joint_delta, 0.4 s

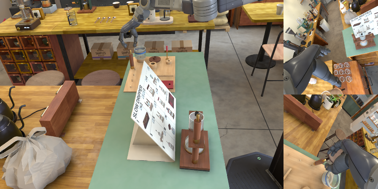R joints 6 81 88 47 -60 -54 -39, 654 -501 1076, -1 0 -100, 93 -37 -1, 31, tips 14 23 124, 24 69 125, 7 70 125, -10 40 66, -21 39 60. L joints 92 94 -42 110 98 -98 21, 362 368 1349, 0 0 -100, -100 0 0, 96, tips 15 12 123, 21 -106 124, 4 -106 125, -13 -107 122, -28 -104 102. Torso joints 737. Base. Camera 827 661 1613, -14 -79 -60, -97 24 -8

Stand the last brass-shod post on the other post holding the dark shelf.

R501496500498503506499501t500500500i500500500m500500500r500501499l500500500 B500500500
